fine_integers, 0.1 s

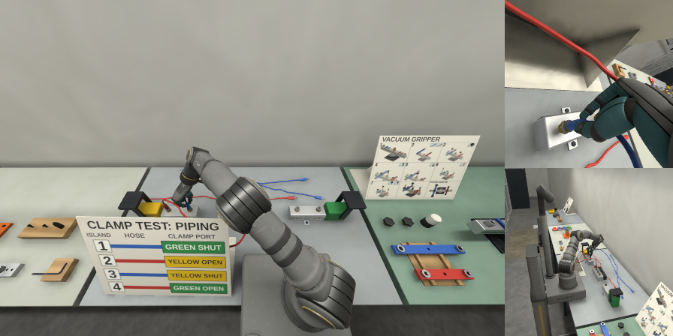R 351 417 108, 3 2 -100, -64 76 0, 1, tips 11 27 104, 14 46 105, 5 36 59. Base. Camera 17 159 701, 66 0 -75, -1 -100 0
35103,41662,10782,-10652,29140,166,118,1145,2717,10430,1365,4561,10532,496,3630,5920,0,0,0

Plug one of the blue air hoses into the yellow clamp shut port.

34954,41658,10520,-10697,29167,145,39,1349,3558,10222,1465,3882,10305,489,3630,5961,-11,9,0
